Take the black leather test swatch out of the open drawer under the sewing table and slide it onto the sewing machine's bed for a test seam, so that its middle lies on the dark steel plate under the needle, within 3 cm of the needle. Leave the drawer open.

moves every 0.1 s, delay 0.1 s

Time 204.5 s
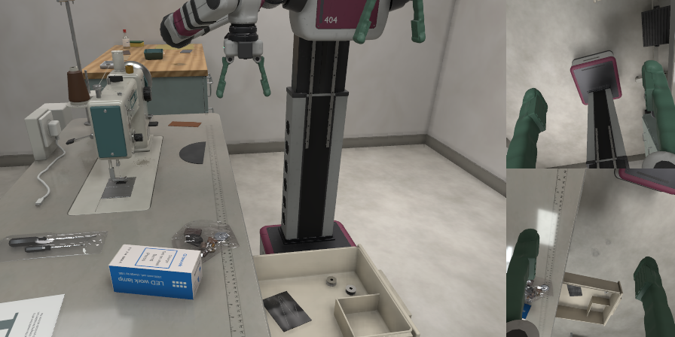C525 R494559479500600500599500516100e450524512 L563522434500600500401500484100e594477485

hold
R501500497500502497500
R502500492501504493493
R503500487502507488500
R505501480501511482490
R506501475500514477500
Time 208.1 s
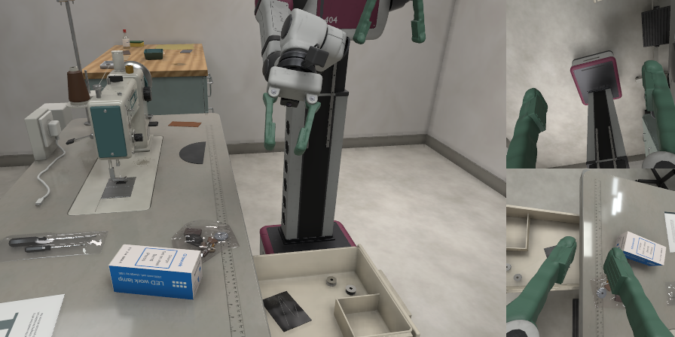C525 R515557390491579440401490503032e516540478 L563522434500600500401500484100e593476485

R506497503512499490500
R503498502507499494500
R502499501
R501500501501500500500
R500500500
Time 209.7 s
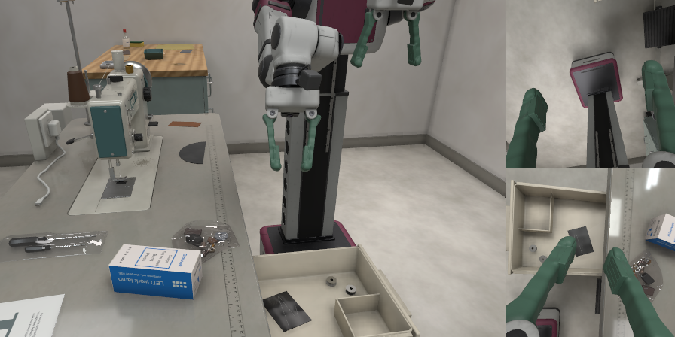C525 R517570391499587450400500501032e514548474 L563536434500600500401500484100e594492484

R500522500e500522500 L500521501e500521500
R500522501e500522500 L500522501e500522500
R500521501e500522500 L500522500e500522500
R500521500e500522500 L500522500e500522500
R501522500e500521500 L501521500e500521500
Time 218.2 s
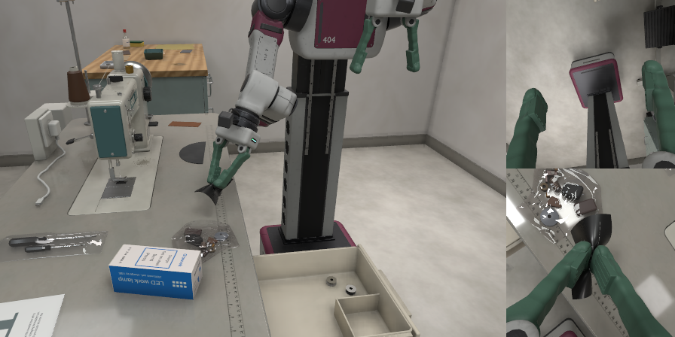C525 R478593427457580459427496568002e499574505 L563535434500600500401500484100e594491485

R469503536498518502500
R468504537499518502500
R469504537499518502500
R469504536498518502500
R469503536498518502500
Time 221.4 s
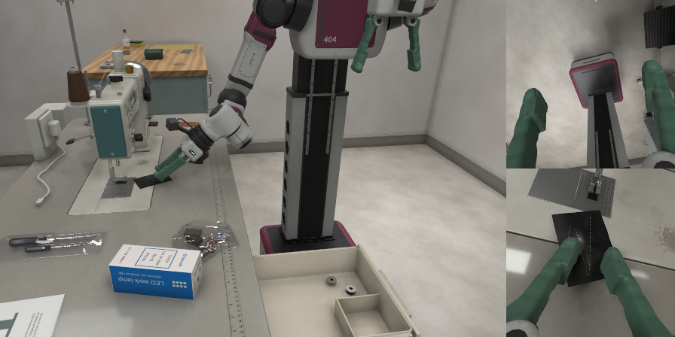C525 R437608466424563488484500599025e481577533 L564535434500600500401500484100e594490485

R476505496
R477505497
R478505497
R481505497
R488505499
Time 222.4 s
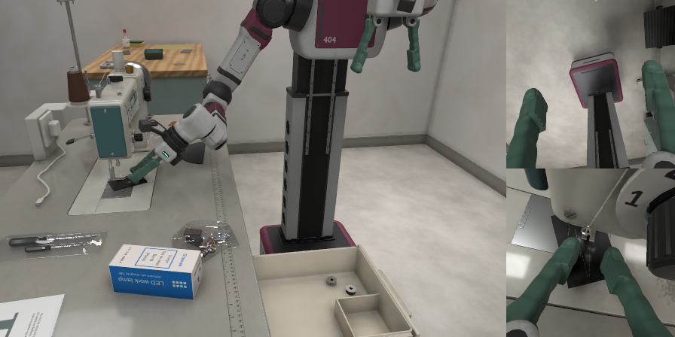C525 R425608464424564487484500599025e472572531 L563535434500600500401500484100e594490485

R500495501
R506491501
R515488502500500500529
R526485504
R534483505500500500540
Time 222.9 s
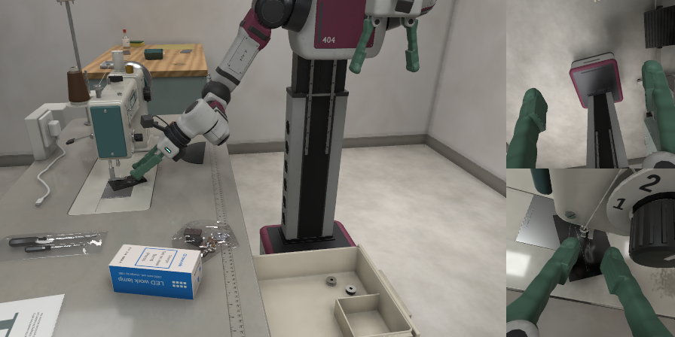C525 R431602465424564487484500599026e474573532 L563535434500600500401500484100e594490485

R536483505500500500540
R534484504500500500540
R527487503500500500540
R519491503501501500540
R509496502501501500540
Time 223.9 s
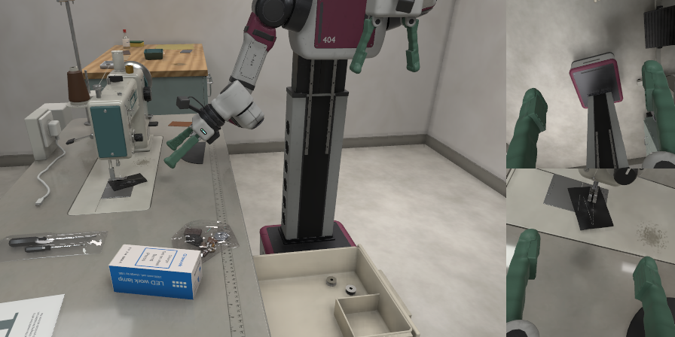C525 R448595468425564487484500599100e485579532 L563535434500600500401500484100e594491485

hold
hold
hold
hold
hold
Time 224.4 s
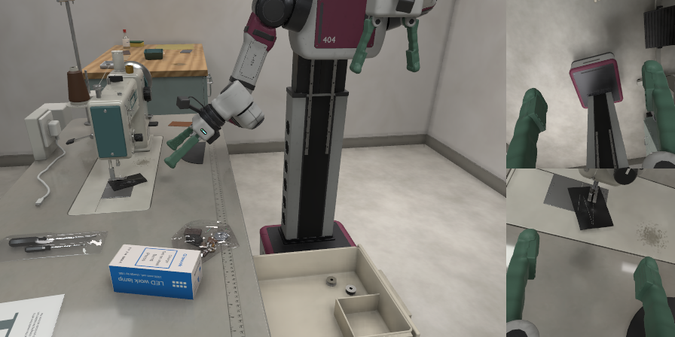C525 R448595468425564488484500599100e485579532 L563535434500600500401500484100e594491485

hold
hold
hold
hold
hold
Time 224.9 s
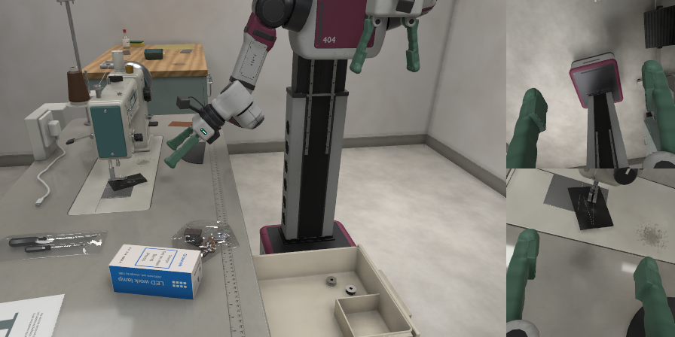C525 R448595468425564488484500599100e485579532 L563535434500600500401500484100e594491485

done
